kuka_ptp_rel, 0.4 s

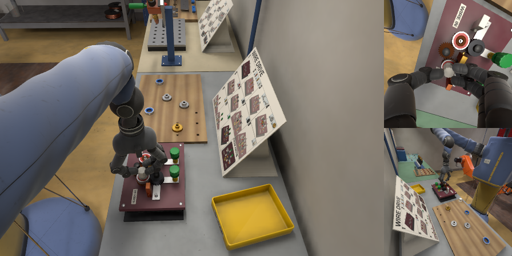R joints 120 49 -120 131 -73 11 164, 578 -259 104, -1 0 -100, 100 9 -1, 14, tips 0 -19 158, 15 18 159, -15 17 159. Torso joints 608. Base. Camera 590 -725 730, 21 67 -71, 96 -29 1

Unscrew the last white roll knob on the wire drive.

PTP_REL {A1 0.10, A2 -0.09, A3 -0.25, A4 0.08, A5 0.15, A6 -0.22, A7 -12.69}
GRIP(9.9)
SET_thumb({thumb_x 0.0, thumb_y 1.3, thumb_z -0.5})
SET_index({index_x 0.0, index_y -1.0, index_z -0.4})
SET_middle({middle_x 0.0, middle_y -1.1, middle_z 0.5})
